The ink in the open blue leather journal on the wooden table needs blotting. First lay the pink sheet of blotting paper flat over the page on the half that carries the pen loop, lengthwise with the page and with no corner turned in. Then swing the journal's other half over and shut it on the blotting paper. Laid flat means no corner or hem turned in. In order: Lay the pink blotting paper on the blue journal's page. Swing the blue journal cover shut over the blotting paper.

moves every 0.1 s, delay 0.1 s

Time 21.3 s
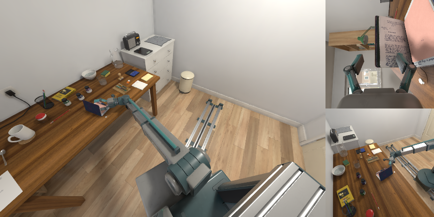C551 R367670393405498470499600497084e435665390

R511496521513500495500
R511507521513500495500
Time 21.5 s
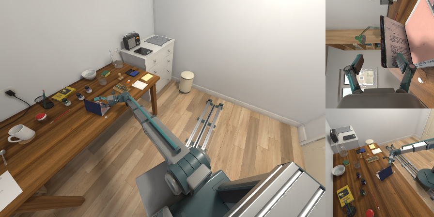C551 R368667396405503470502600505084e436660393

R511515520512500495500
R510521516510500496500
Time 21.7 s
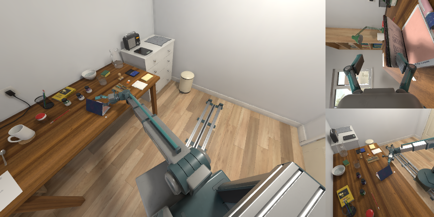C551 R370667399405508471505599513084e438658396

R509524512507500497500
R509523508505500497500
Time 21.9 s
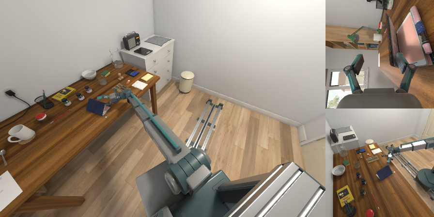C551 R372671403405513471507598519084e439659398

R509521505504500498500
R511516502
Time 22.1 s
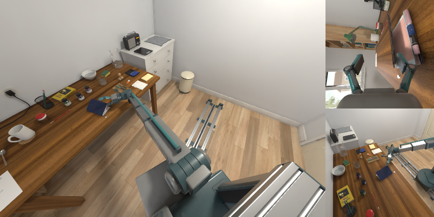C551 R373675404405515472509597522084e440661399

R514512500
R517507498
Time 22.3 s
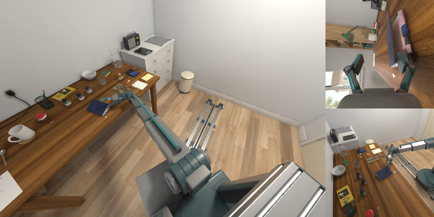C551 R375678405405516472509597524084e442663400

R520504497500500500506
R523500494
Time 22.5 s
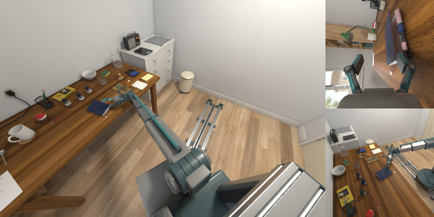C551 R377679405405516472509597524084e444664400

R524498493
R519497494
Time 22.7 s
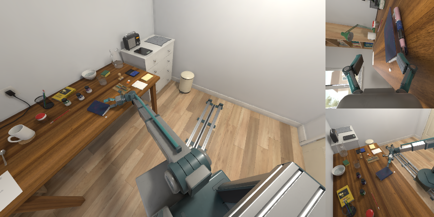C551 R381680404405516472509597524089e447664399

hold
hold
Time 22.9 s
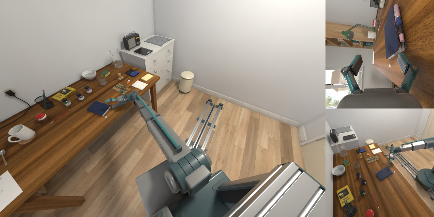C551 R385679403405516472509597524090e451664397

hold
hold
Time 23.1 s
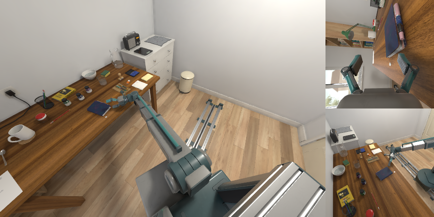C551 R386679402405516472509597524090e452664397

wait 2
R506490497505499497506
R512478495511498494500
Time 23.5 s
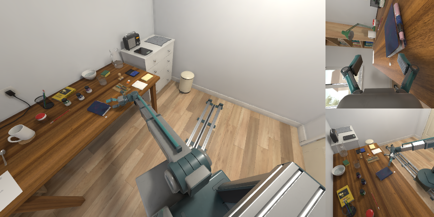C551 R386679402405516472510597524090e452664397

R516462493516497492500
R516452494518496490500
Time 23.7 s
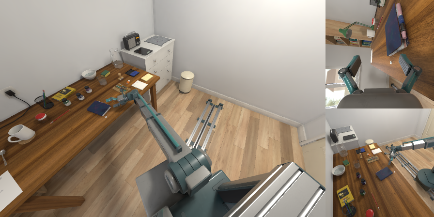C551 R388675401406522472513594531096e453659396

R513448496519495490500
R509450497519495489500
